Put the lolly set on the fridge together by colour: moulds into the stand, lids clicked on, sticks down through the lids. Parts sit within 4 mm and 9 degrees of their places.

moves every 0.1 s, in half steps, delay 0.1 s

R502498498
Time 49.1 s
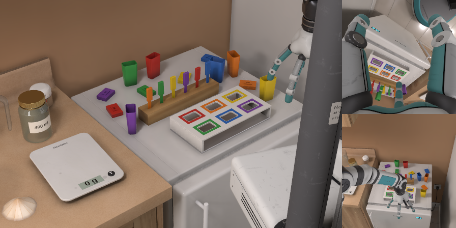C535 R583689555500600500404500473158t500410647i585472647m553573647r447573647l415472647e583557481

B502499500
B509496500
B518492500
B527487500
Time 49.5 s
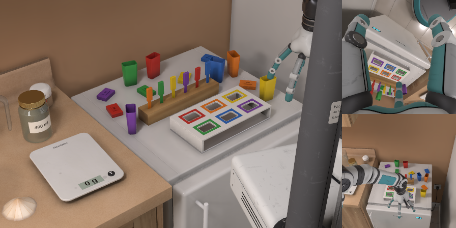C535 R584689558500600500404500473158t500410647i585472647m553573647r447573647l415472647e584557485

B534484500
B540481500
B545479500
B548477500
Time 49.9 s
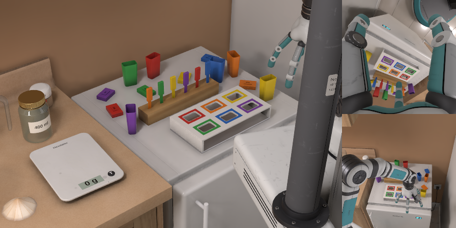C535 R587689577500600500404500473158t500410647i585472647m553573647r447573647l415472647e587557503

B550476500
B550476500
B548477500
B545479500
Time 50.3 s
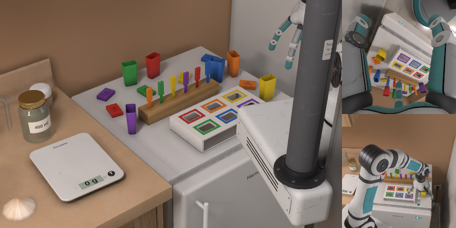C535 R591689601500600500404500473158t500410647i585472647m553573647r447573647l415472647e591557526

B540482500
B534485500
B526488500
B518491500
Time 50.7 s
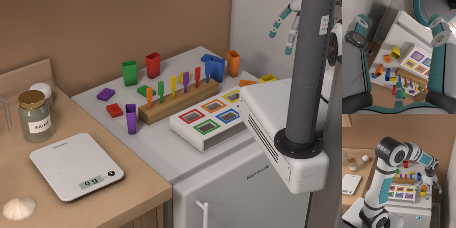C535 R594689617500600500404500473158t500410647i585472647m553573647r447573647l415472647e594557542

B509495500
hold
hold
hold
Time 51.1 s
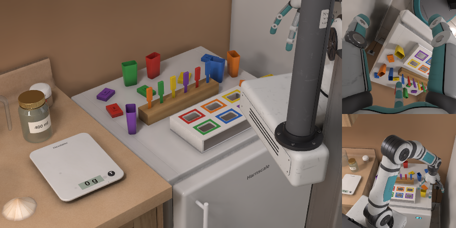C535 R595689619500600500404500473158t500410647i585472647m553573647r447573647l415472647e595557544

hold
hold
hold
hold
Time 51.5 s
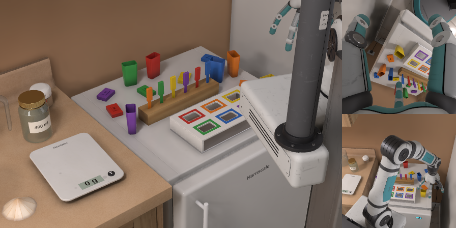C535 R594689619500600500404500473158t500410647i585472647m553573647r447573647l415472647e595557545

hold
R502504498
R502518498e500520502
R500534498e500536500
R500546498e500546502
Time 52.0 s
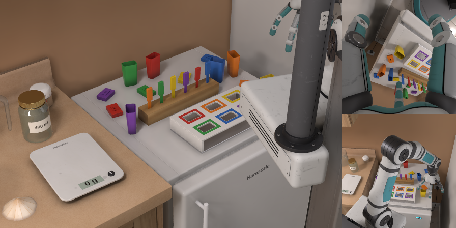C535 R594692619500600500404500473158t500410647i585472647m553573647r447573647l415472647e595561545

R502550498e500546506
R502546498e500544504
R502538498e500542500
R500532498e500540496
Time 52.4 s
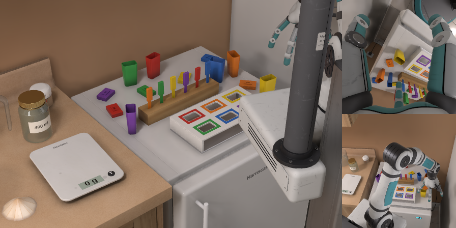C535 R594703619500600500404500473158t500410647i585472647m553573647r447573647l415472647e595570546

R500522498e500532492
hold
R502498498
hold
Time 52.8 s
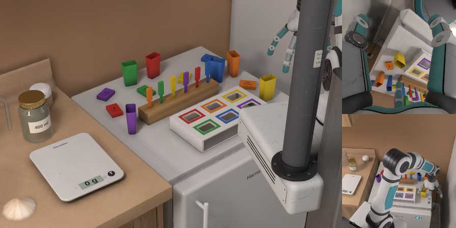C535 R594706619500600500404500473158t500410647i585472647m553573647r447573647l415472647e595574545

hold
hold
R500500500500504500500t500503500i497501500m498498500r502498500l503501500
R498500500500508500500t500506500i494502500m496495500r504495500l506502500
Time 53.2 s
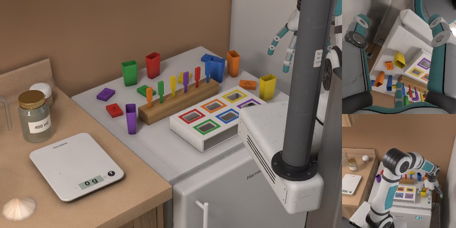C535 R594707619500600500404500474158t500410647i585472647m553573647r447573647l415472647e594574545

R494502500500512500500t500509500i491503500m495493500r505493500l509503500
R492504502500514500500t500510500i491503500m494492500r506492500l509503500
R490506504500520500500t500509500i490503500m494491500r506491500l510503500
R488506503500524500500t500507500i490503500m494491500r506491500l510503500
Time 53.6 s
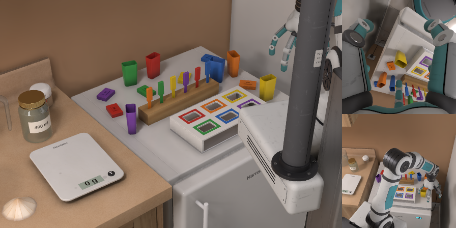C535 R593707620500600500401500483141t500422647i574476647m546564647r454564647l426476647e594575546

R486506503500528500500t500505500i490503500m494491500r506491500l510503500
R486506505502530500500t500505500i490504500m494491500r506491500l510504500
R484508505502532500500t500506500i490504500m494491500r506491500l510504500
R484508505500532500500t500507500i490504500m493491500r507491500l510504500
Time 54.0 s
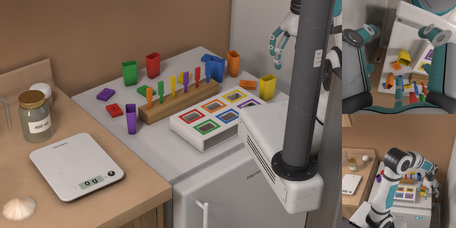C535 R590709621500600500400500504118t500429647i562480647m538553647r462553647l438480647e592576548

R484508505500532502500t500508500i489503500m493491500r507491500l511503500
R486508505500530502500t500509500i489503500m493491500r507491500l511503500
R486508505500530500500t500509500i489503500m493491500r507491500l511503500
R484506505500532500500t500509500i489504500m493491500r507491500l511504500
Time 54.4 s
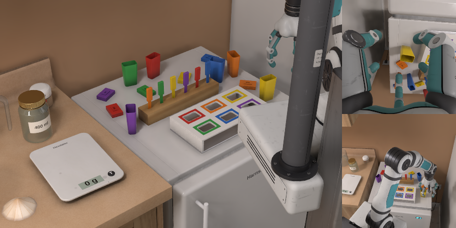C535 R586711623500600500404500528093t500440647i550484647m530542647r470542647l450484647e591578550

R484506505500532500500t500509500i489504500m493491500r507491500l511504500
R484508505500532500500t500510500i495502500m497495500r503495500l505502500
R484510505502532500500t500510500i495501500m497496500r503496500l505501500
R484508505502532500500t500511500
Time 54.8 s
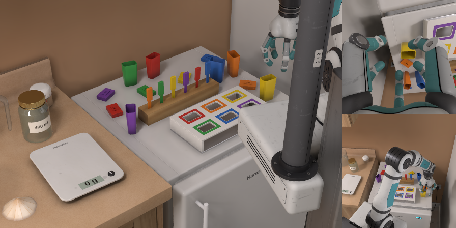C535 R582713624500600499413501550071t500452647i539487647m524533647r476533647l461487647e589579552

R484508505500530500500t500506500
R486508505500530502500t500502499i498501499m499498499r501498499l502501499
R486510505500532502500t500502500i500500499m500500499r500500499l500500499
R486510505500532500500t500502500
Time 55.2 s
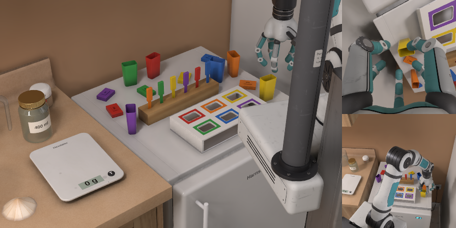C535 R578715626500600500427500569062t500459647i536488647m522531647r478531647l464488647e588581555

R486510505500528500500
R488510503500524500500
R490510504500522500500
R492510504502520500500
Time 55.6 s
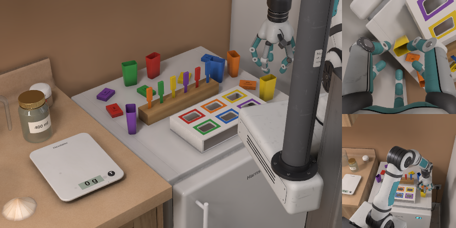C535 R575718627500600499443501582061t500461647i537488646m523531646r477531646l463488646e586583557

R494512502502514500500
R496512500500510500500
R498510500
R500508498500502502500
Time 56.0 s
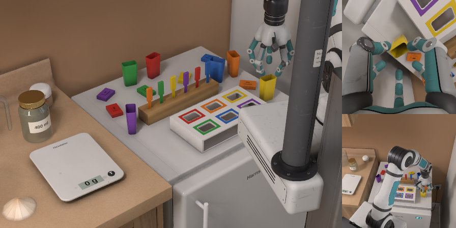C535 R574721628500600500451500587061t500461647i537488646m523531646r477531646l463488646e585584559

hold
R502500498500500500500
hold
hold
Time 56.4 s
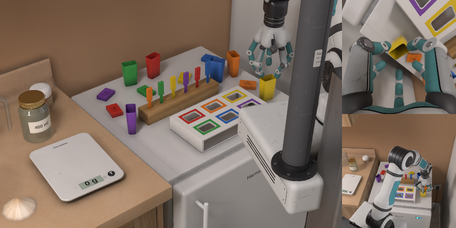C535 R573722628500600500452500588061t500461647i537488646m523531646r477531646l463488646e585584559

hold
hold
R502498496
R504496496
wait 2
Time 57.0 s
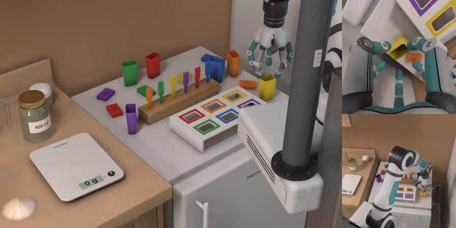C535 R574721627500600500452500588061t500461647i537488646m523531646r477531646l463488646e585584559

hold
R500522496500498500500
R500542492
R500548494500498500500
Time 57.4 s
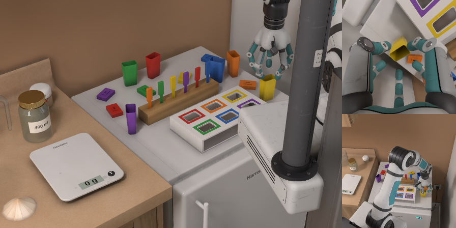C535 R574726627500600500451500587061t500461647i537488646m523531646r477531646l463488646e585586561

R502538498
R502522498
hold
hold
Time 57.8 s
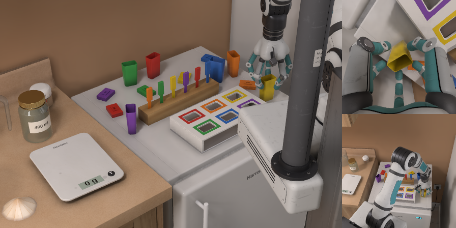C535 R574732627500600500450500587061t500461647i537488646m523531646r477531646l463488646e584589564

hold
Rt500502500m500499501
Rt500506500i496501501m498497501r502497501l504501501
hold
Rt500506500i496502500m497496500r503496500l504502500
